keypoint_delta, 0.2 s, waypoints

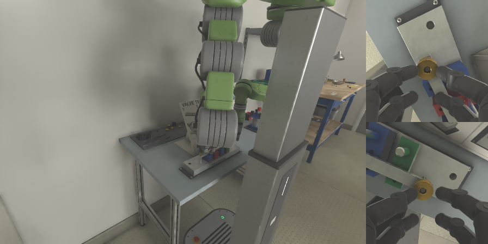R 291 435 841, 0 100 0, 40 0 92, 20, tips 18 -18 147, 18 18 146, -18 18 146, -18 -19 147. L 124 442 711, 0 100 0, -24 0 97, 20, tips 18 18 146, 18 -18 147, -18 -18 147, -18 18 146. Base. Camera 551, 2 40 92, 100 -4 0

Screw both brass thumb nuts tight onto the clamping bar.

R500506500510500492491500507t500499500i500500500m500500500r500500500 L500501500500500505500500496t500500500i500501500m500500500r500500500 B500500500
